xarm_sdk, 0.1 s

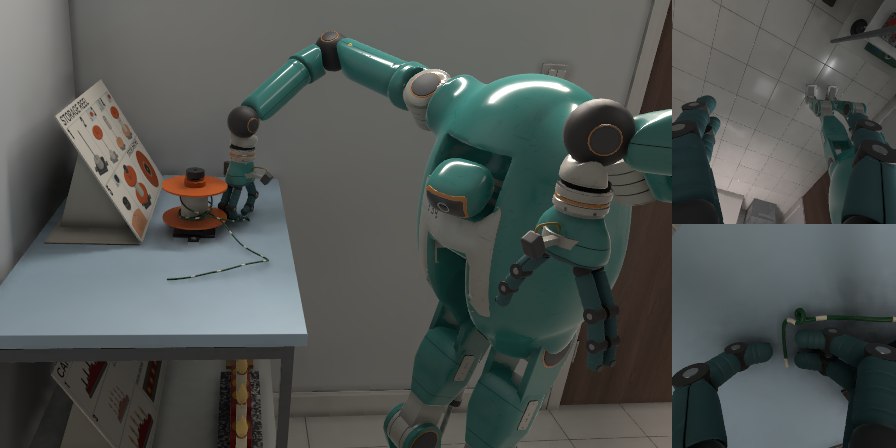R 334 -505 -1, 0 -1 -100, 83 55 0, 19, tips 0 -19 129, 12 17 130, -12 17 130. L 314 365 190, 1 0 -100, 0 -100 0, 126, tips 0 75 145, 12 -74 147, -12 -74 147. Base. Camera 897 756 554, -52 -77 -37, -85 52 9
right.set_servo_cartesian([333.7, -505.4, -1.4, 180.0, 0.4, 123.5])
right.set_gripper_position(127)
right.move_thumb(0.0, -18.8, 128.9)
right.move_index(11.5, 17.4, 129.9)
right.move_middle(-11.5, 16.8, 130.0)
left.set_servo_cartesian([313.8, 364.8, 190.0, -179.9, -0.5, 0.0])
left.set_gripper_position(850)
left.move_thumb(0.0, 75.2, 145.4)
left.move_index(11.5, -74.1, 146.5)
left.move_middle(-11.5, -74.1, 146.5)
base.move(0.0, 0.0, 0.0)

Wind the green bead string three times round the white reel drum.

right.set_servo_cartesian([333.4, -505.6, -6.0, 180.3, 0.2, 123.5])
right.set_gripper_position(83)
right.move_thumb(0.0, -15.3, 129.9)
right.move_index(11.5, 13.5, 130.9)
right.move_middle(-11.5, 12.8, 131.1)
left.set_servo_cartesian([314.5, 364.2, 190.1, -179.9, -0.5, 0.0])
base.move(0.1, 0.0, 0.0)
